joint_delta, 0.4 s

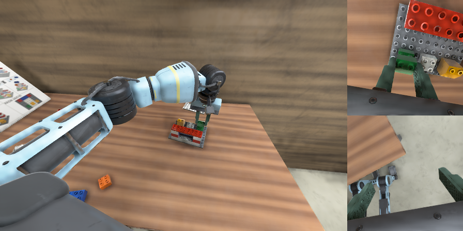R joints 134 78 -76 131 -72 107 -125, 362 -350 201, 1 -1 -100, 0 -100 1, 110. L joints 120 8 -85 58 -94 92 -129, 632 53 68, -1 0 -100, -3 100 0, 30. Torso joints 310. Base. Head 21 42. Camera 222 30 457, 69 27 -67, 36 -93 0

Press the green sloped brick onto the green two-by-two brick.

L495500498498496492498471 B500500500
